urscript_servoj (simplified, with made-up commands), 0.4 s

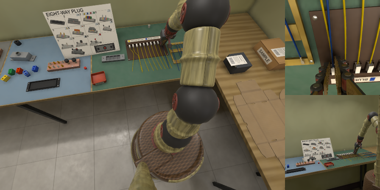R joints 32 11 37 86 19 19 -28, 634 -342 31, 44 -16 -88, 34 94 0, 10. Torso joints 29. Base. Camera 29 159 737, 37 -20 -91, -47 -88 0
servoj([0.5580, 0.1958, 0.6410, 1.5042, 0.3241, 0.3334, -0.4966])
rq_move(236)
set_torso([0.029])
set_base([0.000, 0.000, 0.0000])

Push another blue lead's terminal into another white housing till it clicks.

servoj([0.5622, 0.1806, 0.6233, 1.5099, 0.3023, 0.3625, -0.4778])
